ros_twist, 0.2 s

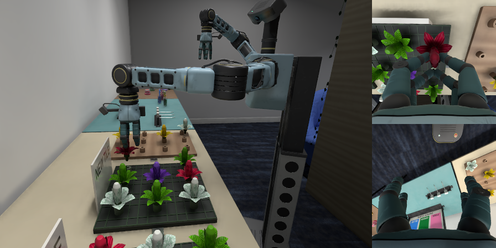R 382 -199 393, 0 0 -100, 0 100 0, 112, tips 19 -66 131, 19 66 131, -19 66 131, -19 -66 131. L 472 501 114, 0 0 -100, 42 -91 0, 11, tips 18 14 130, 19 -13 131, -19 -6 128, -19 7 128. Base. Camera 115 1070 388, 27 -91 -30, -96 -29 2

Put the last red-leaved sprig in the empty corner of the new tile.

right_twist: {linear: {x: 0.002, y: 0.000, z: -0.001}, angular: {x: 0.00, y: 0.00, z: 0.00}}
right_gripper: {position: 0.112}
right_thumb: {thumb_x: 0.000, thumb_y: 0.000, thumb_z: 0.000}
right_index: {index_x: 0.000, index_y: 0.000, index_z: 0.000}
right_middle: {middle_x: 0.000, middle_y: 0.000, middle_z: 0.000}
right_ring: {ring_x: 0.000, ring_y: 0.000, ring_z: 0.000}
left_twist: {linear: {x: 0.004, y: 0.001, z: -0.028}, angular: {x: 0.00, y: 0.00, z: 0.00}}
left_gripper: {position: 0.000}
left_thumb: {thumb_x: 0.000, thumb_y: 0.000, thumb_z: 0.000}
left_index: {index_x: 0.000, index_y: 0.000, index_z: 0.000}
left_middle: {middle_x: 0.000, middle_y: 0.000, middle_z: 0.000}
left_ring: {ring_x: 0.000, ring_y: 0.000, ring_z: 0.000}
cmd_vel: {linear: {x: 0.000, y: 0.000}, angular: {z: 0.00}}
